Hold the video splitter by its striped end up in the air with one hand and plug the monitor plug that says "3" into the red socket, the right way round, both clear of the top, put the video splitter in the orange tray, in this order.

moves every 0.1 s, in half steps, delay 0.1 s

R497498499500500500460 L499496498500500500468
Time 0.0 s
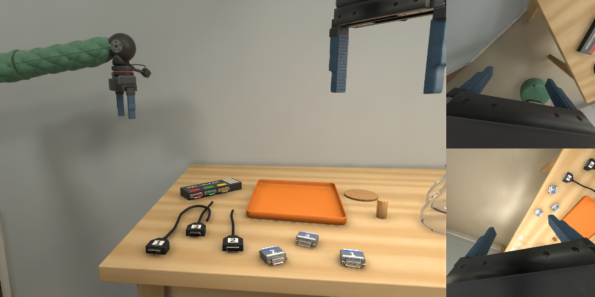C510 R549498352500600500447500585110e491461240 L423520518500600500553500415110e297482520

R494500502500504500460 L501498497
R489506505500508500460 L507500496501500497500
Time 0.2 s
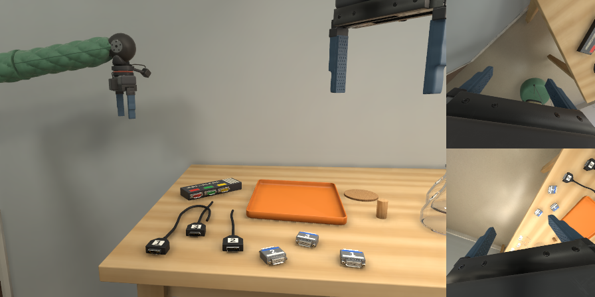C510 R549498352500600500447500585110e491461240 L423520518500600500553500415102e297482520

R481514514500518500460 L517506493
R472524523500528500476 L524508488503500495500
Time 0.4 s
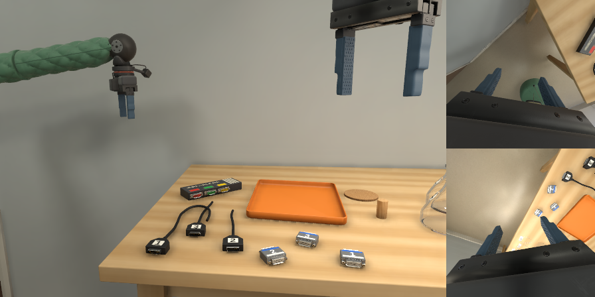C510 R547499353500600500450500587071e492461240 L424521518501600500553500415078e297482520

R466532532500534500500 L534514487505500494500
R461536535500538500500 L541516485506500492500
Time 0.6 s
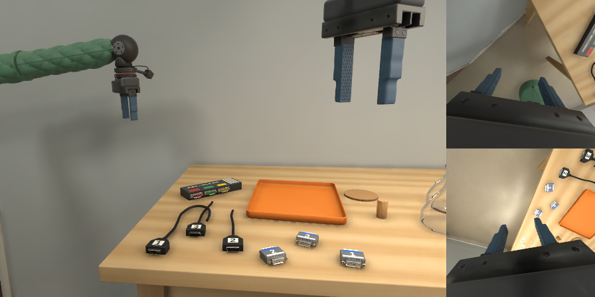C510 R544502356500600500460500592056e492461241 L427522517502600501553500415078e299482520

R459534536502538499500 L551520482506500492500
R457536536502538499500e509504531 L555520481506500492500
